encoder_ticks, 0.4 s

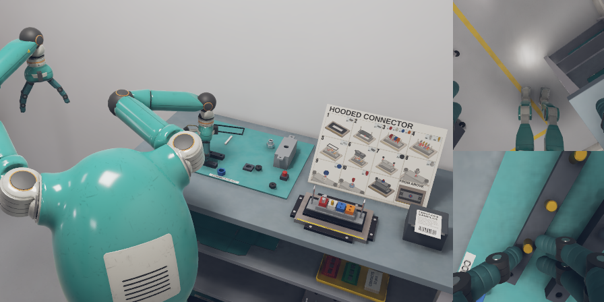R joints 123 2 112 129 86 83 97, 325 -422 45, 1 0 -100, 93 -36 0, 12, tips 0 -15 145, 12 15 146, -12 15 146. L joints 129 45 -74 64 -72 108 -39, 552 98 274, 0 0 -100, 0 -100 0, 126, tips 0 75 145, 12 -74 147, -12 -74 147. Torso joints 435. Base. Camera -999 208 1031, 73 -40 -55, -46 -89 4
3449,2069,3319,3518,3024,2997,3147,12,0,-15,145,12,15,146,-12,15,146,3511,2562,1208,2774,1227,3280,1599,126,0,75,145,12,-74,147,-12,-74,147,435,0,0,2048

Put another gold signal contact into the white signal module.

3449,2069,3319,3518,3024,2997,3147,0,0,-8,145,12,8,146,-12,8,146,3511,2561,1208,2774,1227,3280,1599,126,0,75,145,12,-74,147,-12,-74,147,435,0,0,2048
